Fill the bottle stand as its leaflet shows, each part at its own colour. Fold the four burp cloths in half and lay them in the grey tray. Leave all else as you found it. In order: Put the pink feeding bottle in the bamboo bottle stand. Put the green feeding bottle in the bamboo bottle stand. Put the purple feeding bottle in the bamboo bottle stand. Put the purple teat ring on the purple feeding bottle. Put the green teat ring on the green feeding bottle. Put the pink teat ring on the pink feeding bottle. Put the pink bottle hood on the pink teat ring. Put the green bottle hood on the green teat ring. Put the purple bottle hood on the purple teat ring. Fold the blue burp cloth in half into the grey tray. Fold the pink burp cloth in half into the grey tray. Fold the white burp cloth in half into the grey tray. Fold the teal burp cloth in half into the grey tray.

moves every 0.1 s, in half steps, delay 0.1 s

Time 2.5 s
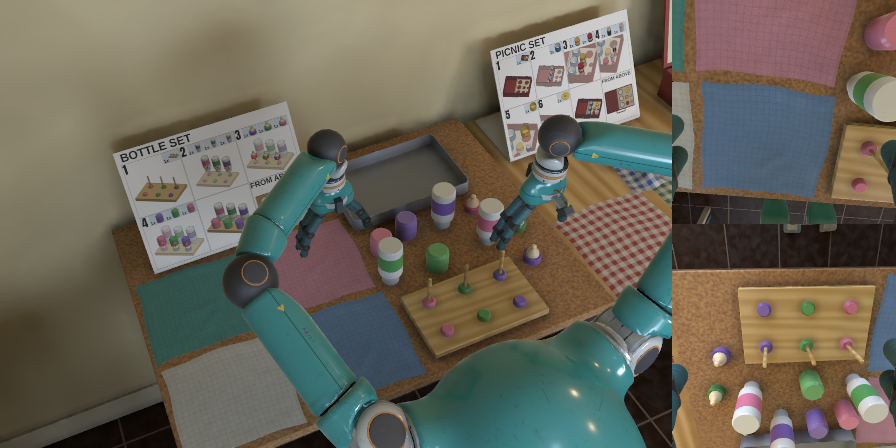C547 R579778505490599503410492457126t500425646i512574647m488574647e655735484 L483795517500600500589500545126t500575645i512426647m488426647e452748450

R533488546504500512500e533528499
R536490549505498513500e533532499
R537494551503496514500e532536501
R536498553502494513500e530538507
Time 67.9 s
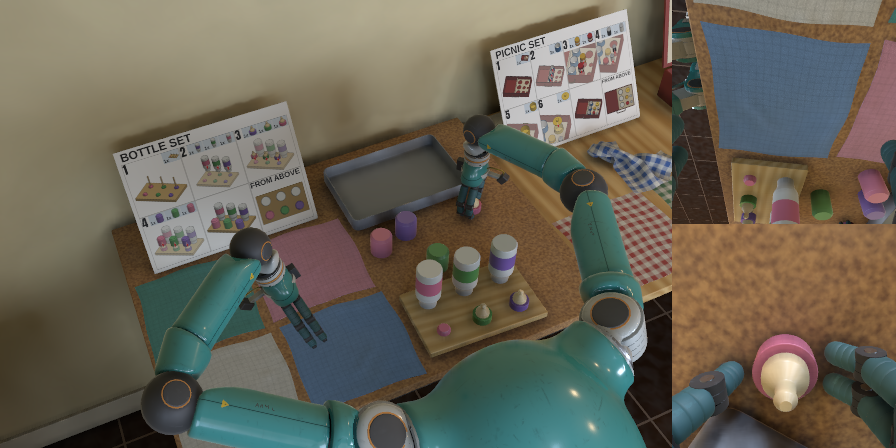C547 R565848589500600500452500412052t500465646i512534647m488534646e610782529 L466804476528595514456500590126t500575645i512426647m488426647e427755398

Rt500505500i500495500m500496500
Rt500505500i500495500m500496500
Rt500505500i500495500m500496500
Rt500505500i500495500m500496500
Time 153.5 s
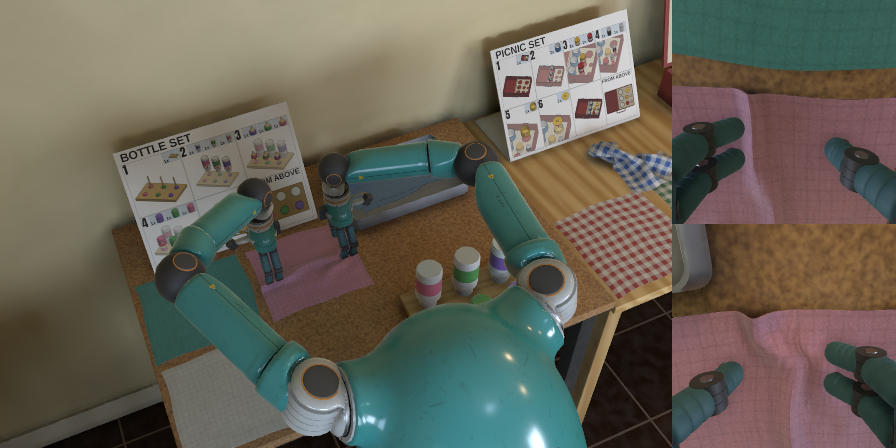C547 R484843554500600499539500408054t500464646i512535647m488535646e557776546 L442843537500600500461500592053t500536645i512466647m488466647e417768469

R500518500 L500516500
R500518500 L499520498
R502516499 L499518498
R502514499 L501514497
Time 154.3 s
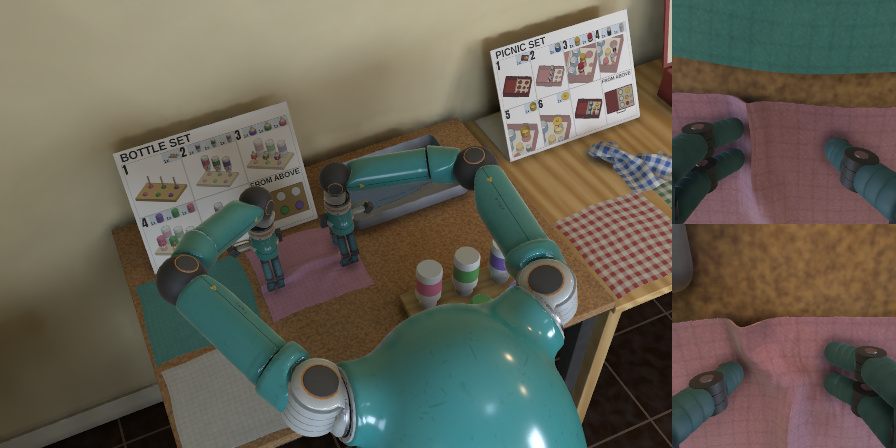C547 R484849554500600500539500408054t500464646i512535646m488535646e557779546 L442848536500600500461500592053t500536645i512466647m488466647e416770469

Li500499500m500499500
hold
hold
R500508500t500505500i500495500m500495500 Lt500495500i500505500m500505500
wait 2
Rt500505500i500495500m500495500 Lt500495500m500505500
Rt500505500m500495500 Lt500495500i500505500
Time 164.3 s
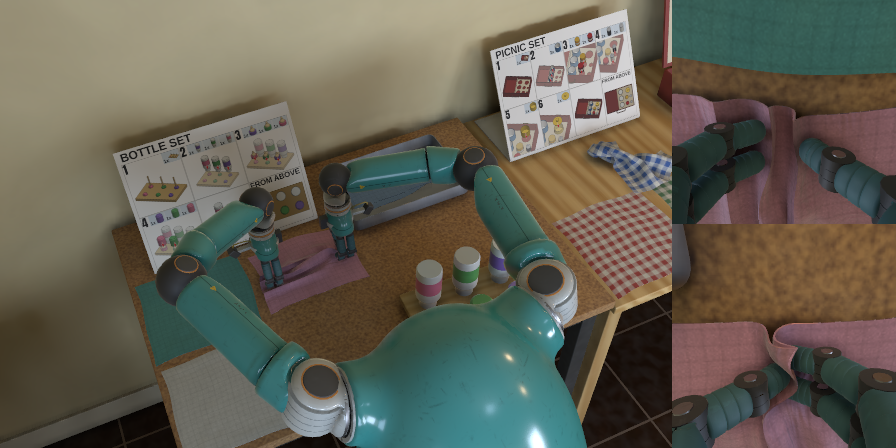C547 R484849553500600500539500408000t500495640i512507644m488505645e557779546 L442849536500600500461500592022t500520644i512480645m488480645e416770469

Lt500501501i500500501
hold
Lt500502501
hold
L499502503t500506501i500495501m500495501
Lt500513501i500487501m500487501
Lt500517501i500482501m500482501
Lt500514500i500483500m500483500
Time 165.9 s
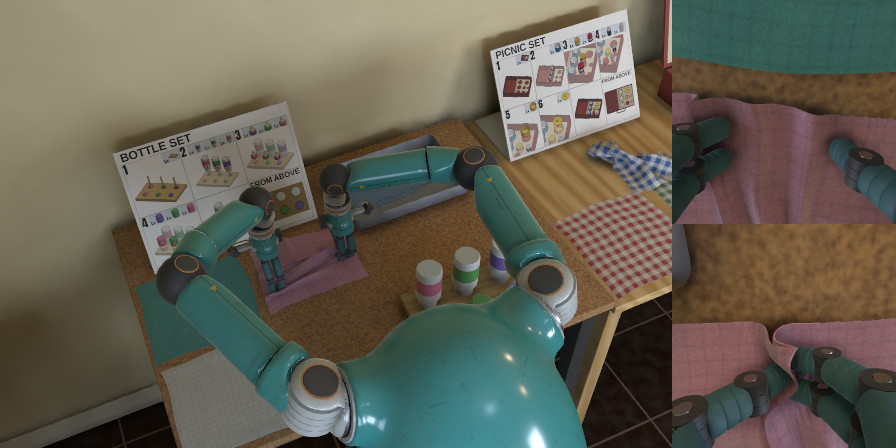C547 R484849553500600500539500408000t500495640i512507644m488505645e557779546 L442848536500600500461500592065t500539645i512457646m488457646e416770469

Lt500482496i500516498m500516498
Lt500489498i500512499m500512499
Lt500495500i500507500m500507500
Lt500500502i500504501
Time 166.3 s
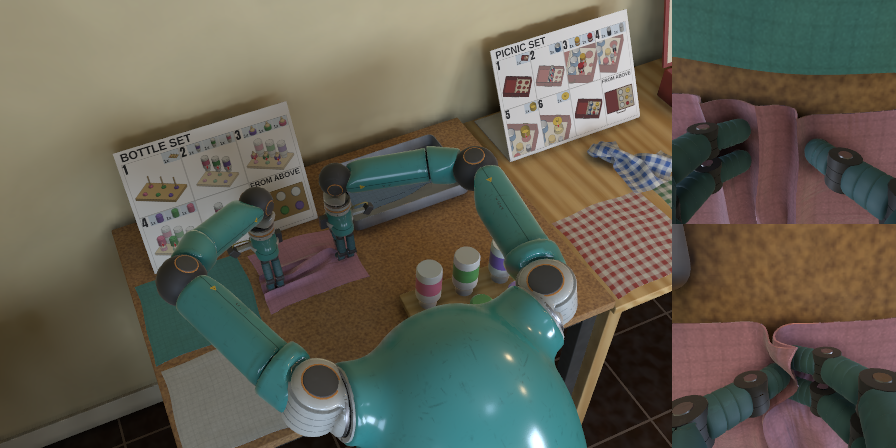C547 R484849553500600500539500408000t500495640i512507644m488505645e557779546 L442849536500600500461500592034t500522642i512471645m488471645e416770469

hold
Li500502501
Lt500501501
Lm500500501
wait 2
Lt500502500i500501500m500499500
Lt500507501i500497500m500496500
Lt500513501i500493500m500492500
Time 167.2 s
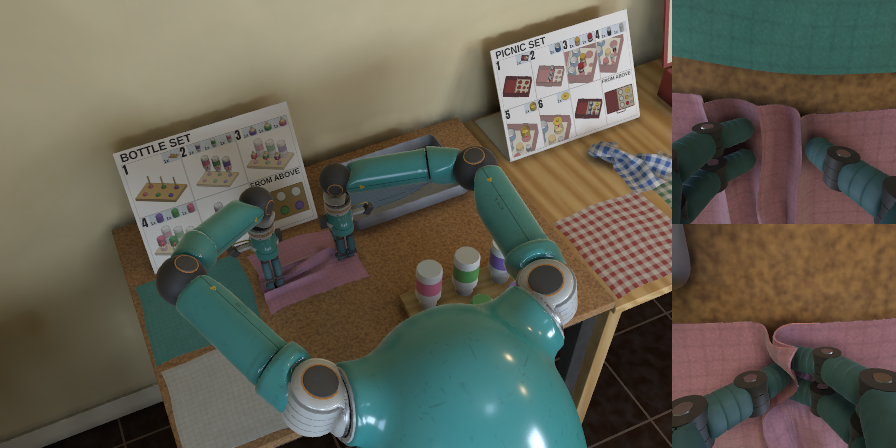C547 R484849553500600500539500408000t500495640i512507644m488505645e557779546 L442848536500600500461500592034t500523645i512471646m488473646e416770469

Lt500513500i500492500m500491500
L500502500t500509500i500491500m500492500
Lt500505500i500492500m500493500
Lm500494500
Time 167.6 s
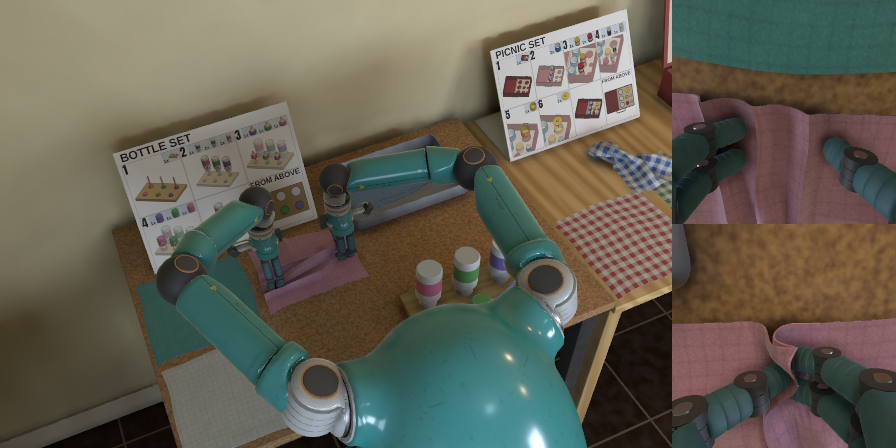C547 R484849553500600500539500408000t500495640i512507644m488505645e557779546 L442848536500600500461500592053t500537645i512466646m488466646e416770469

Lt500501500i500495501
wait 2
Lm500501501
Lt500499500i500499500m500501500
Lt500494499i500504500m500505500
Lt500489498i500508499m500508499
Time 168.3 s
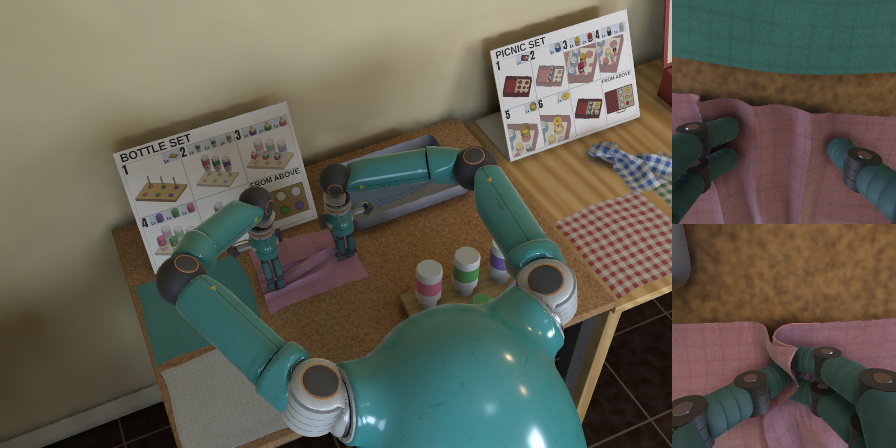C547 R484849553500600500539500408000t500495640i512507644m488505645e557779546 L442848536500600500461500592059t500538645i512462646m488461647e416770469

Lt500489498i500509499m500508499
Lt500494499
Lt500497500i500505500m500504500
Lt500500501
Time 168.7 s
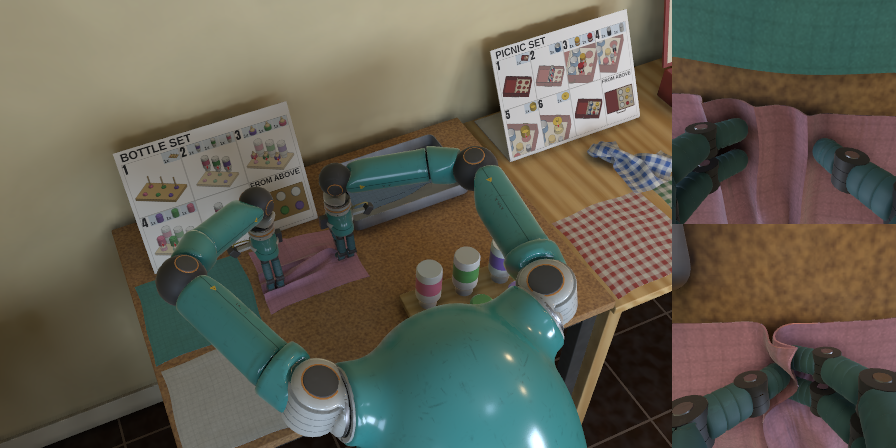C547 R484849553500600500539500408000t500495640i512507644m488505645e557779546 L442849536500600500461500592041t500527644i512469646m488469646e416770469

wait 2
Lm500500501
Lt500501501
hold
L499502503497500499500
L499500503491500496500t500501500
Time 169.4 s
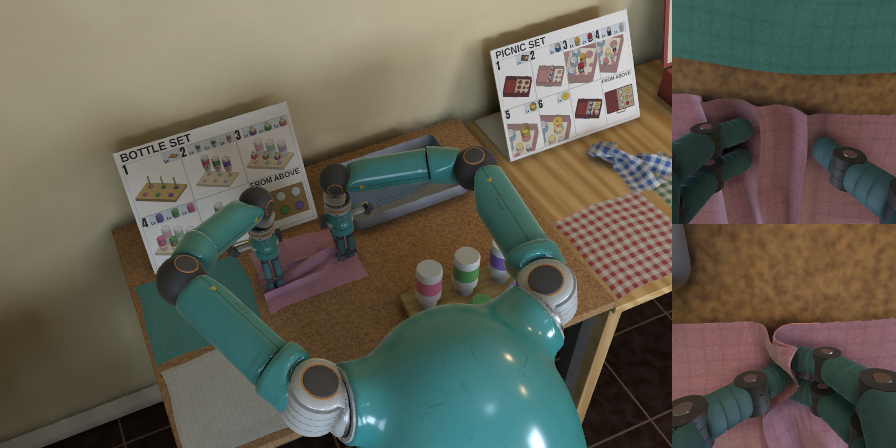C547 R484849553500600500539500408000t500495640i512507644m488505645e557779546 L442848536500600500461500592039t500528645i512471646m488471647e416770469

L499500503486500494500t500502501i500500501
L499500503484500495500
L500500504486500494500t500503501
L498502505486500494500t500503500
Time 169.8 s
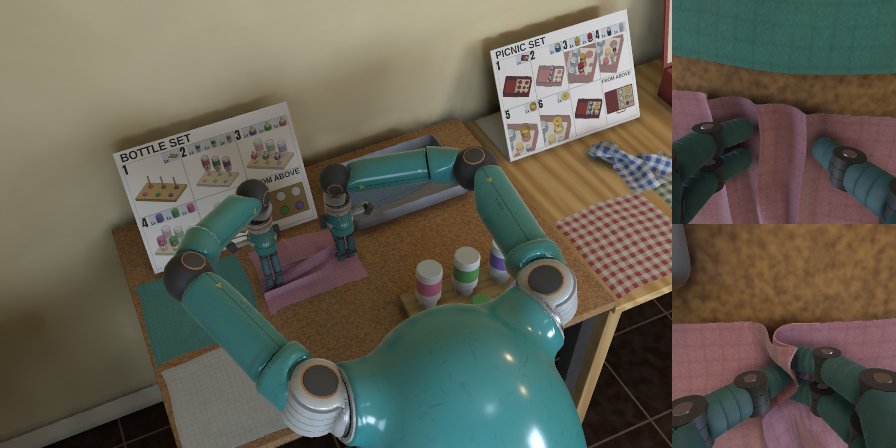C547 R484849553500600500539500408000t500495640i512507644m488505645e557779546 L441848537504599490461511592040t500528645i512471647m488471647e419772472

L497502508489500497500
L497504508495500498500t500504501
L497504511t500505501
L495504512t500506501
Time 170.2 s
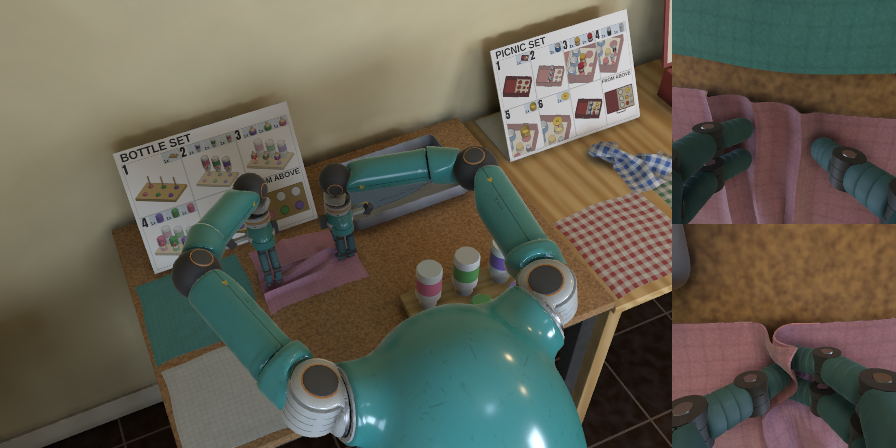C547 R484849553500600500539500408000t500495640i512507644m488505645e557779546 L441847538507598484462517591038t500527645i512471647m488471647e422774476

L496504513t500507501
L496504513
L497504511t500508502
L496504509
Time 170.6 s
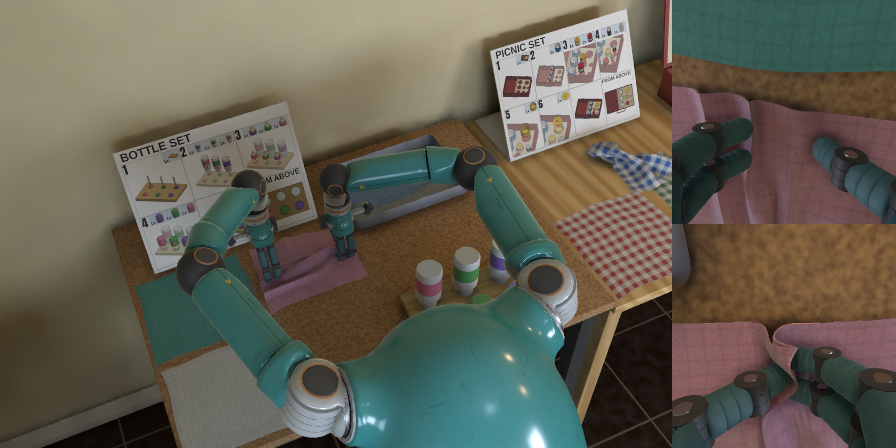C547 R484849553500600500539500408000t500495640i512507644m488505645e557779546 L440847540507598484462517591040t500528645i512471647m488471647e423775477

L496502506
L499500503503500501500t500507501
L500496500506500504500
L501492497509500504500t500503501
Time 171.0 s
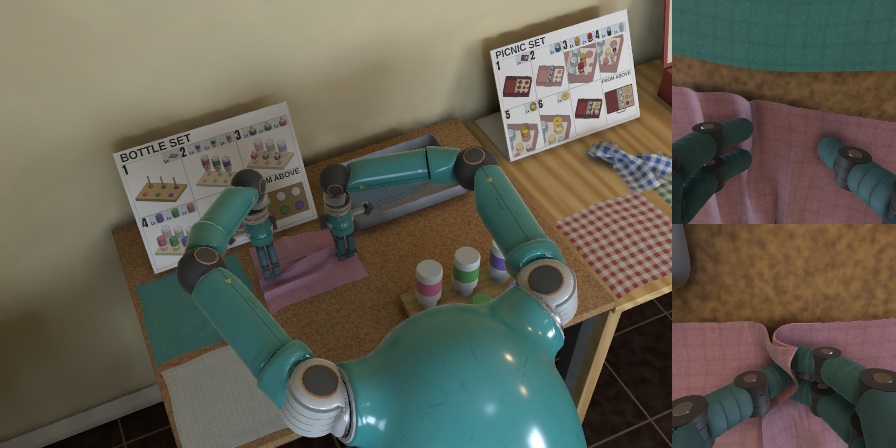C547 R484849553500600500539500408000t500495640i512507644m488505645e557779546 L440847541506599486462516591045t500534646i512471647m488471647e424775478

L502490495512502505500t500498500i500502500m500501500
L504494491514502506500t500490498i500506499m500506499
L503496492513502504500t500483495i500512497m500512497
L502494495511502503500t500498500i500498500m500499500
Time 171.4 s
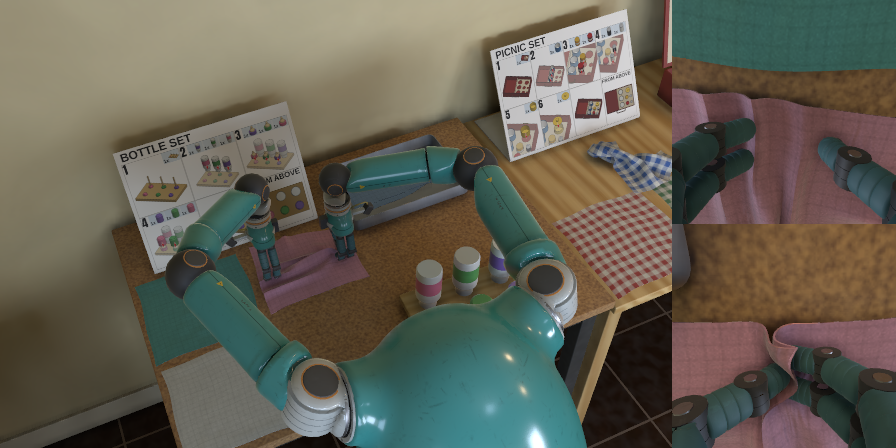C547 R484849553500600500539500408000t500495640i512507644m488505645e557779546 L440845539502600495462505592038t500529645i512475646m488474646e420771473

L503496496508502503500t500504501
hold
hold
hold
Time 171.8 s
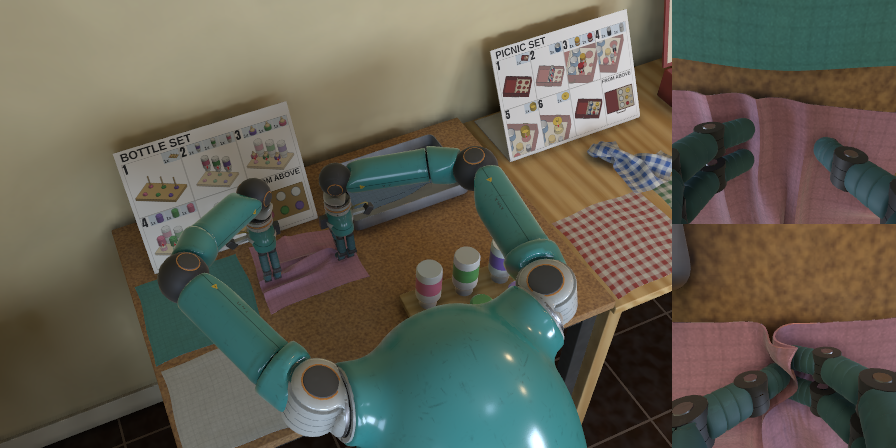C547 R484849553500600500539500408000t500495640i512507644m488505645e557779546 L441844539500600500463500593040t500529645i512472647m488472646e417769470

L500500500500500500500
hold
hold
L499506503t500497500i500502500m500502500
L499510503t500486497i500510498m500510498
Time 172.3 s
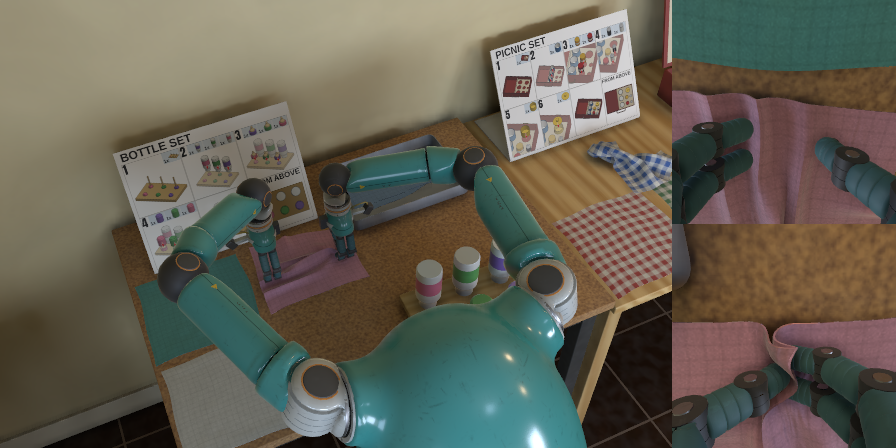C547 R484849553500600500539500408000t500495640i512507644m488505645e557779546 L441844538500600500463500593041t500530645i512472647m488471647e417769470

L501512502t500496499i500503499m500503499
L501512502t500486495i500512497m500512497
L501512502t500505501i500498501m500498501
L499512503t500506502
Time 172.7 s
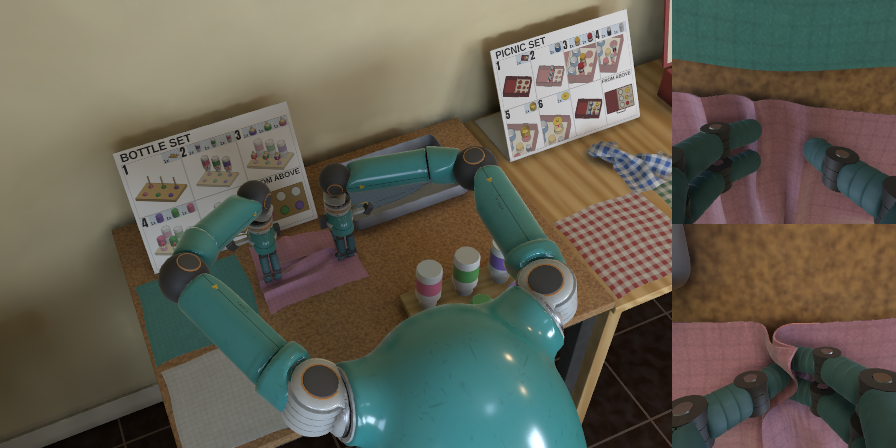C547 R484849553500600500539500408000t500495640i512507644m488505645e557779546 L441847539500600500463500593025t500521643i512478645m488478645e417770470

L499512503t500508503i500495502
L501510502
L500508500i500499500
L500508500
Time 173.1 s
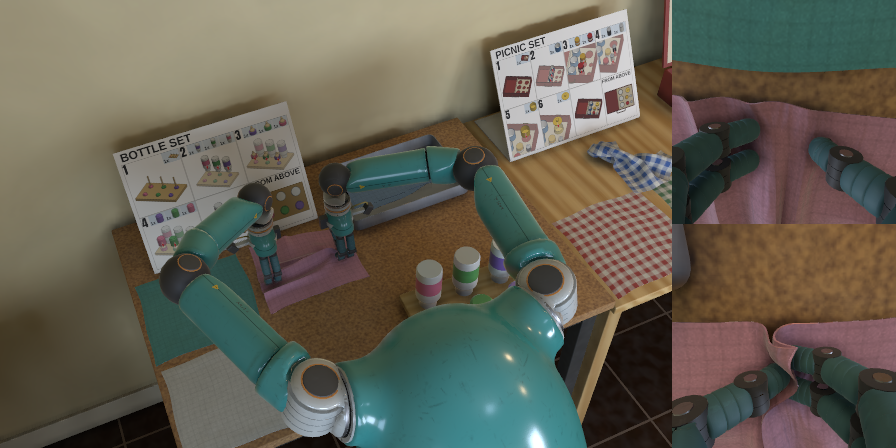C547 R484849553500600500539500408000t500495640i512507644m488505645e557779546 L441848539500600500463500593032t500526645i512476646m488476646e417771471

hold
Li500498501
hold
Lm500498501
Lt500496500i500502501m500503501
Lt500495500i500503501m500504501
Lt500495500i500504500m500505500
L499510503t500495500i500505500m500506500
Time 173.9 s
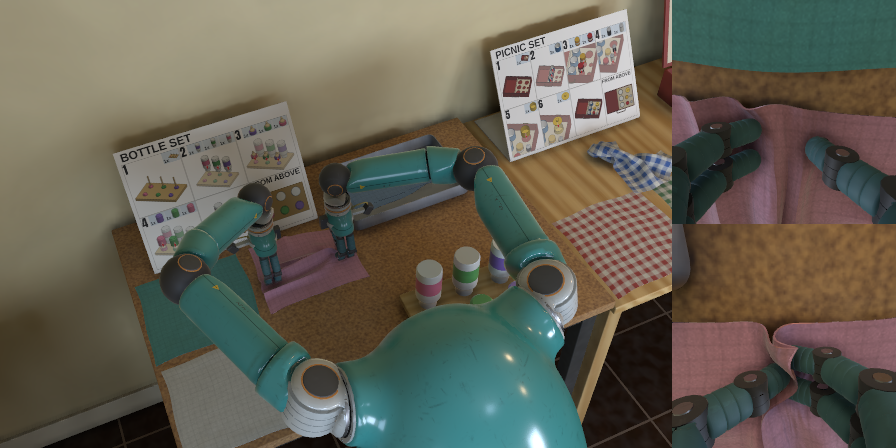C547 R484849553500600500539500408000t500495640i512507644m488505645e557779546 L441848539500600500463500593028t500522645i512477647m488477647e417771471

L499510503t500495500i500505500
Lt500495500m500501500
Lt500495500i500505500
Lt500495500i500501500
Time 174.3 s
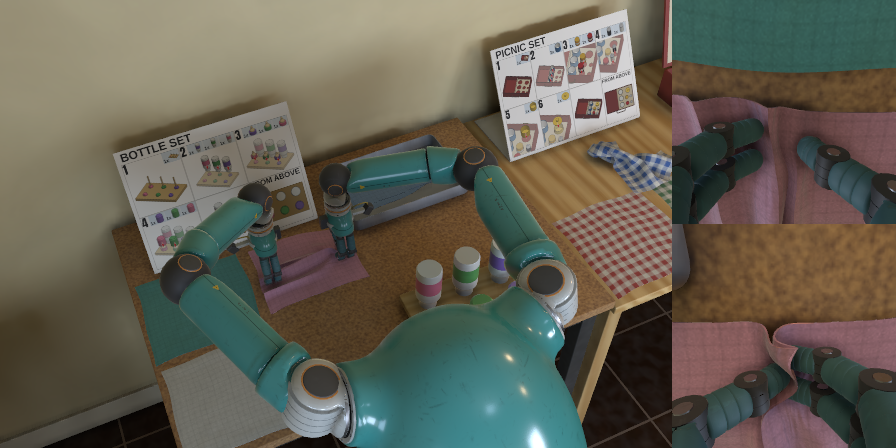C547 R484849553500600500539500408000t500495640i512507644m488505645e557779546 L441848539500600499463501593022t500517646i512478647m488478647e418771471

Lt500495500
Lt500494500
Lt500494500i500501500
Lt500493499
Lt500493499
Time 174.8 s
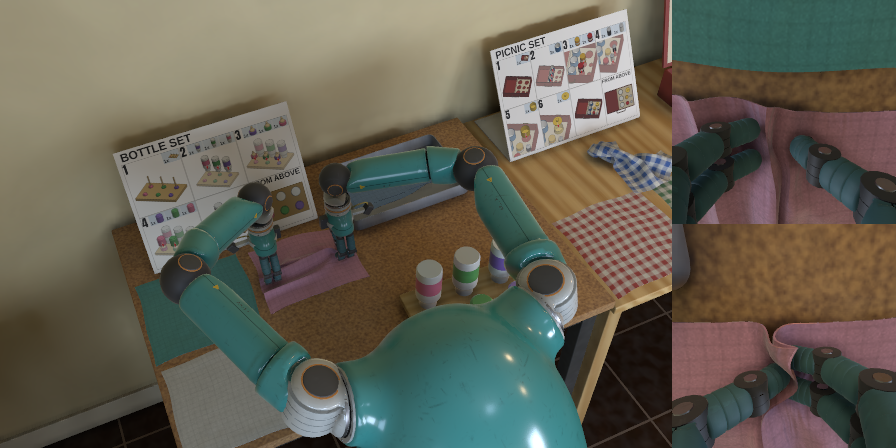C547 R484849553500600500539500408000t500495640i512507644m488505645e557779546 L441848539500600500463500593018t500512647i512476647m488478647e418771471

Lt500492499i500502500
Lt500493499
Lt500493499i500501500
Lt500492496i500507498m500506498
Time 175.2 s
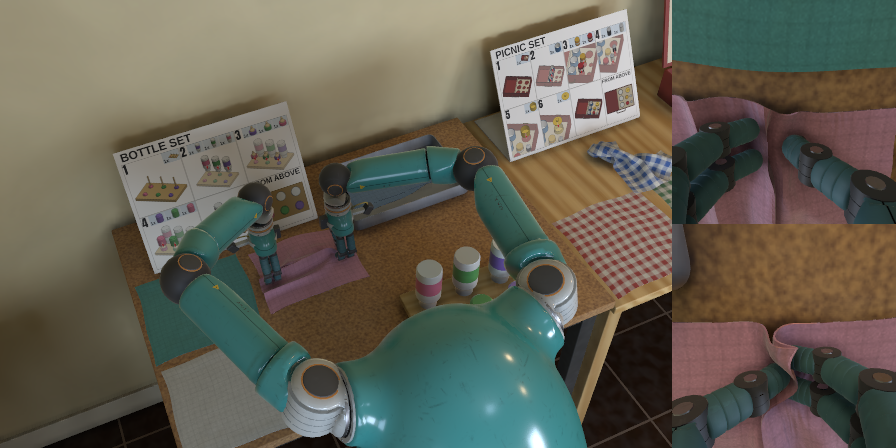C547 R484849553500600500539500408000t500495640i512507644m488505645e557779546 L441848539500600500463500593012t500507646i512476647m488478647e418771471

Lt500482489i500517495m500516495
Lt500474481i500525490m500524490
Lt500476482i500526490m500523490
Lt500478484
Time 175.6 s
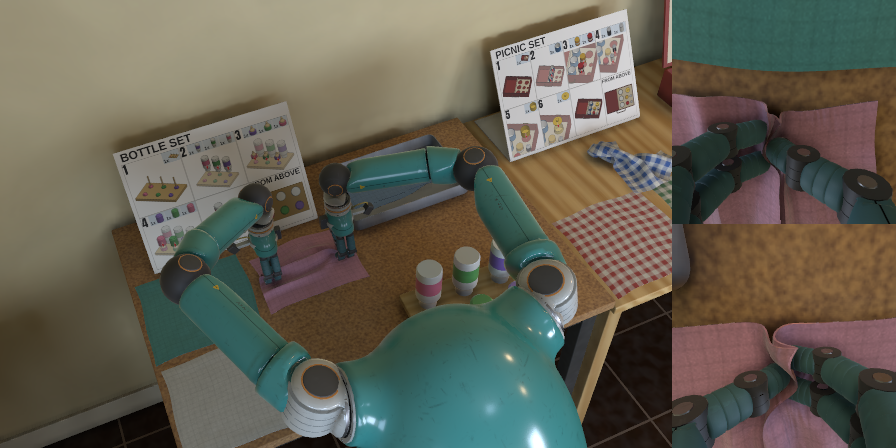C547 R484849553500600500539500408000t500495640i512507644m488505645e557779546 L441849539500600500463500593000t500497641i512483645m488484645e418772471

hold
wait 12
R502496504 L498496501
R501484502 L498484501
R500472500 L497470499e500480496
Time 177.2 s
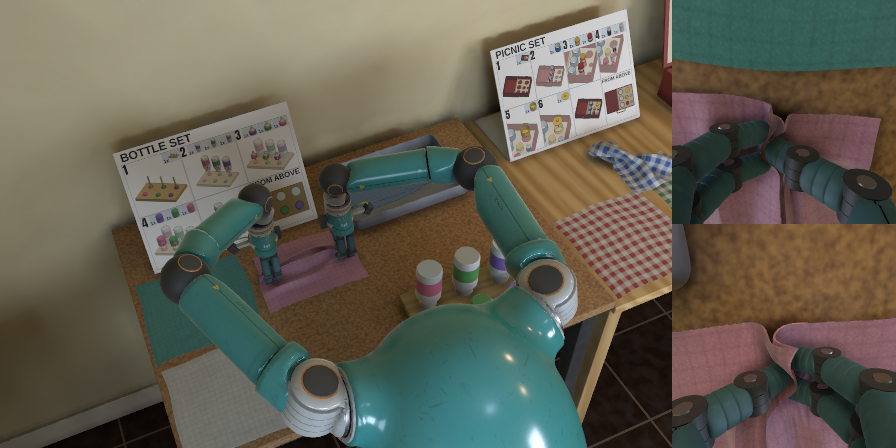C547 R484848554500600500539500408000t500495640i512507644m488505645e557779546 L441849539500600500463500593000t500497641i512483645m488485645e417771471

R500462500 L499460498e504476494
R500456500 L499456498e504472494
R502458499 L499460498500498500500e503478496
R501456502 L500456500e502480495
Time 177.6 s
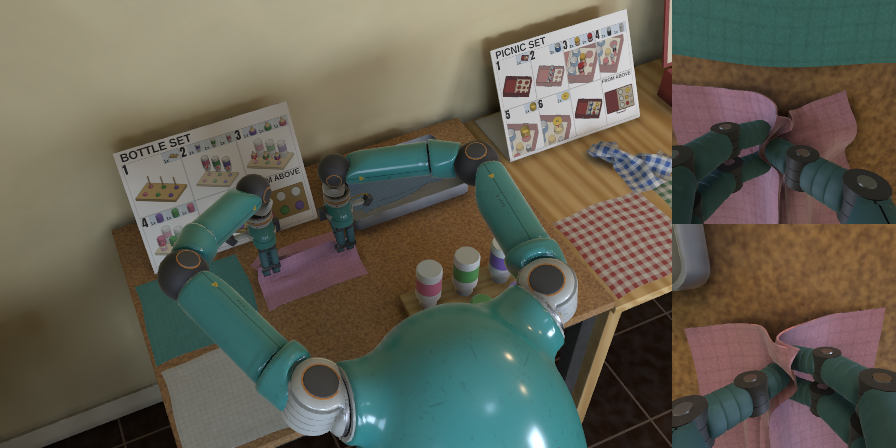C547 R484841554500600500539500408000t500495640i512507644m488505645e558775546 L441841539500600500463500593000t500497641i512484645m488485645e418767470

R501456502 L499456498
R500458500 L499458498
R500454500 L498456501
R500458500 L500456500
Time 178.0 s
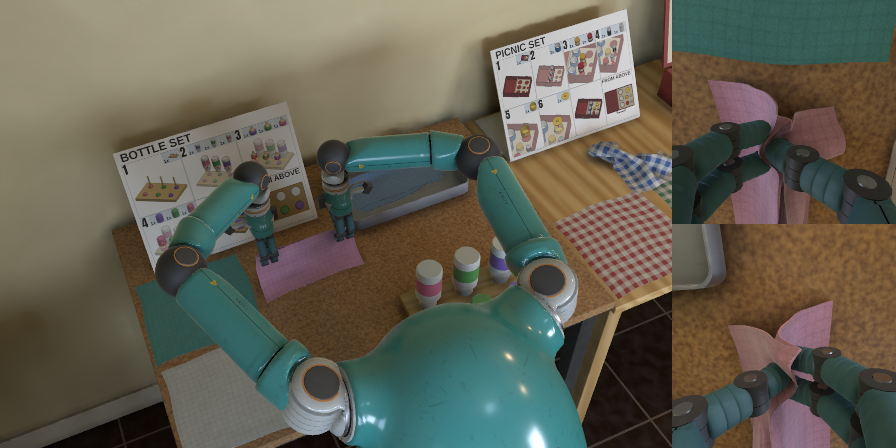C547 R484831554500600500539500408000t500495640i512507644m488505645e558770545 L441831539500600500462500593000t500497641i512484645m488485645e418762468

R500456500 L499458498498498501500
R501458502 L499458498
R501460502 L500460500
R500464500 L500466500
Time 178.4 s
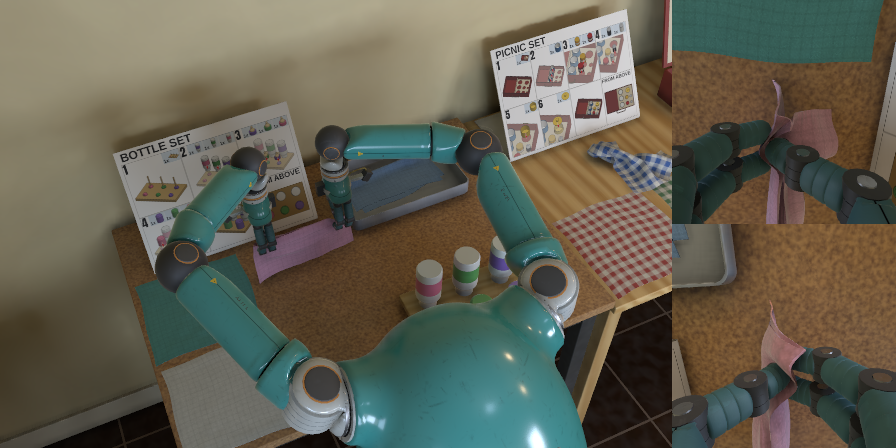C547 R484822554500600500539500408000t500495640i512507644m488505645e558766544 L441821538500600500462500592000t500497641i512484645m488485645e419759468

R500470500 L500470500
R500476500 L499476498
R501482502 L499482498
R500490500 L498490501
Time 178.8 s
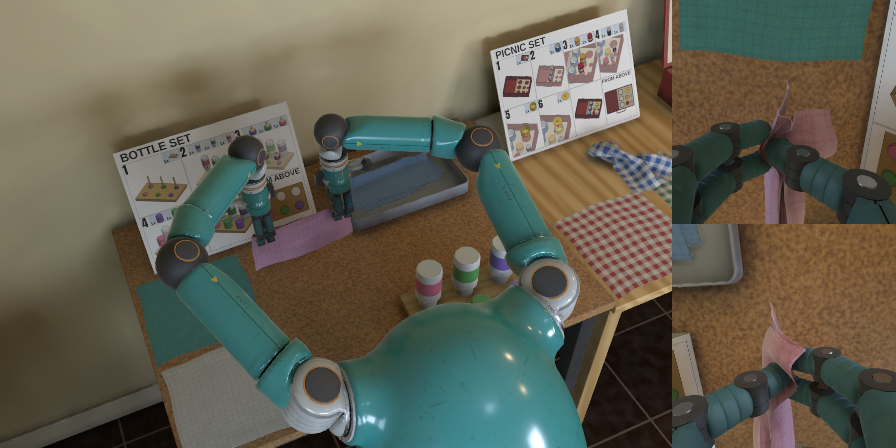C547 R484815554500600500539500408000t500495640i512507644m488505645e557762543 L441815538500600500462500592000t500497641i512484645m488485645e420756467

R500496500 L498496501
hold
hold
hold
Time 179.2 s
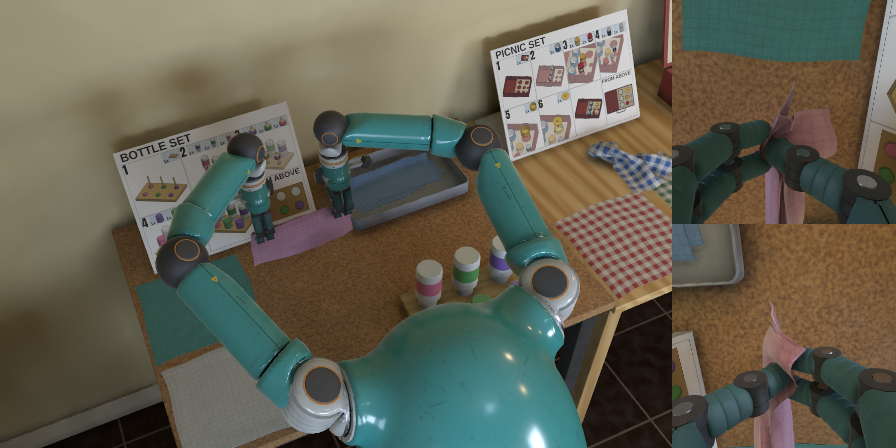C547 R484813554500600500539500408000t500495640i512507644m488505645e557762543 L441813538500600500462500592000t500497641i512484645m488485645e420755467

hold
hold
hold
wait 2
R508496512504500503500 L507496510505500502500
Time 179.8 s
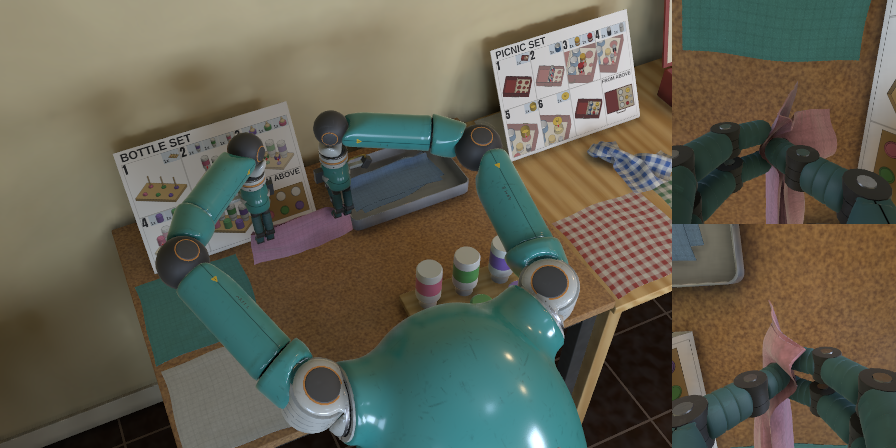C547 R484813554500600500539500408000t500495640i512507644m488505645e557762543 L441813538500600500462500592000t500497641i512484645m488485645e420755467

R515492524508500503500 L515490524509498504500
R523488536512500505500e529482503 L522486534512498505500
R526486543514500506500e538480503 L527484540514500506500
R529482543515500508500e541486506 L529482543517500507500
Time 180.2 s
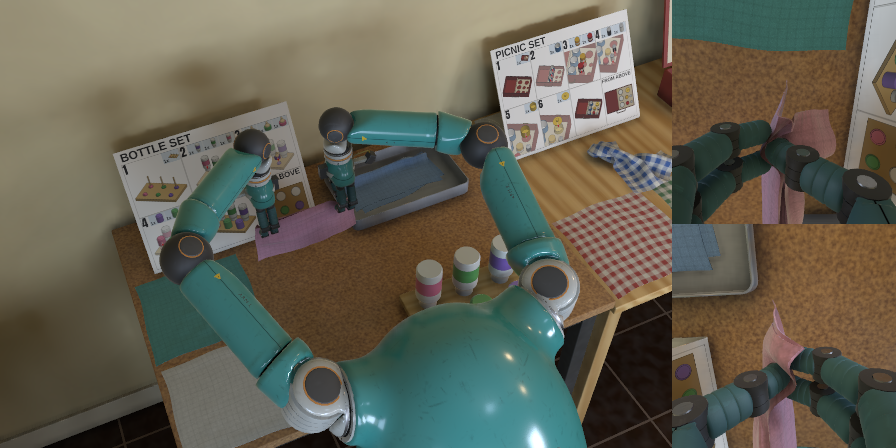C547 R486812559498600506539506408000t500495640i512507644m488505645e561760543 L444811543498600505461494592000t500497641i512484645m488485645e422755469

R530482545517500507500e542496508 L530480545517500507500
R528482546517500507500e541496506 L529482543517500507500
R527486544514500506500e538494503 L528484542514500506500
R525486539514500506500 L524486537514500506500
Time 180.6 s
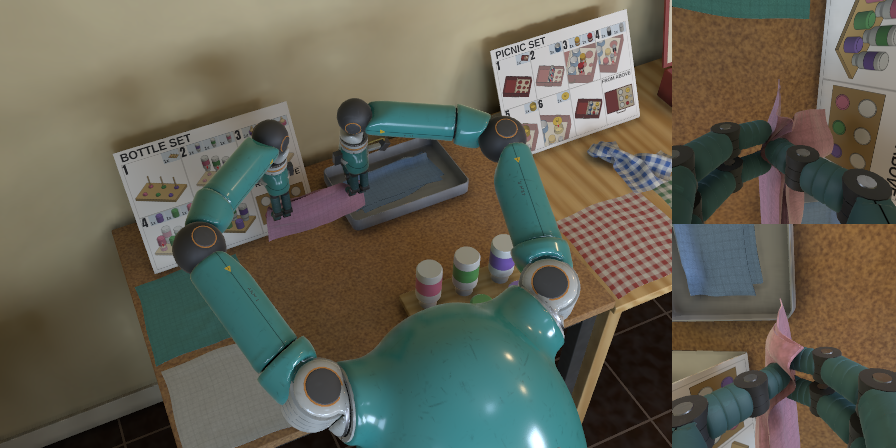C547 R493808569492598518538519410000t500495640i512507644m488505645e570758544 L450807553493598518462481590000t500497641i512484645m488485645e428752473

R522488534512500505500 L522488534512500505500
R518488527509500504500 L516488528511500503500
R513492520508500503500 L513492520508500503500
R506496512 L505496511
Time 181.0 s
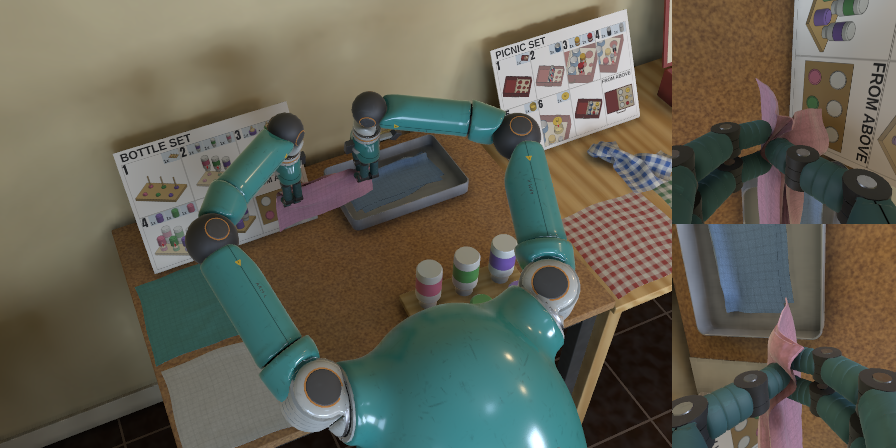C547 R497805576489596526538529412000t500495640i512507644m488505645e576757545 L455804561489596526462471588000t500497641i512484645m488485645e433752477

hold
hold
hold
L500500500
